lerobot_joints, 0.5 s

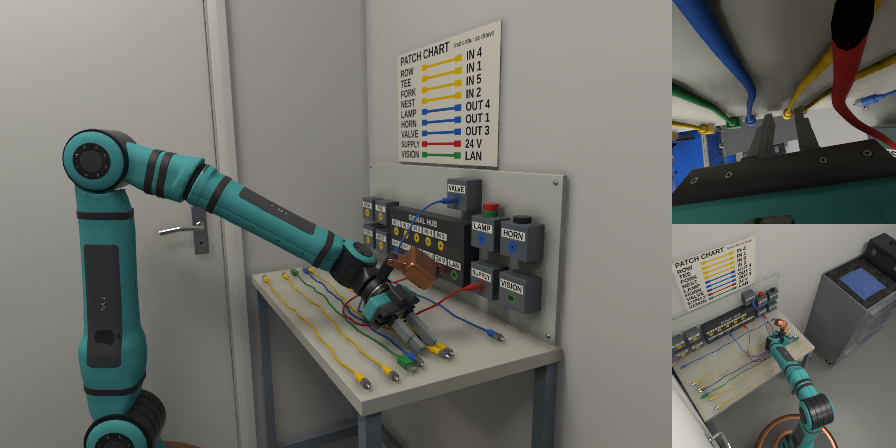R joints 23 -2 123 -73 43 101, 586 -383 19, 23 -80 -55, 96 28 0, 28. Camera 63 -1054 406, 45 88 -18, 89 -46 -3
{"j1.pos": 23.3, "j2.pos": -2.5, "j3.pos": 123.4, "j4.pos": -73.3, "j5.pos": 42.5, "j6.pos": 101.3, "grip.pos": 25}

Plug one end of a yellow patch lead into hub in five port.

{"j1.pos": 24.9, "j2.pos": -1.1, "j3.pos": 122.2, "j4.pos": -73.9, "j5.pos": 41.1, "j6.pos": 100.9, "grip.pos": 25}
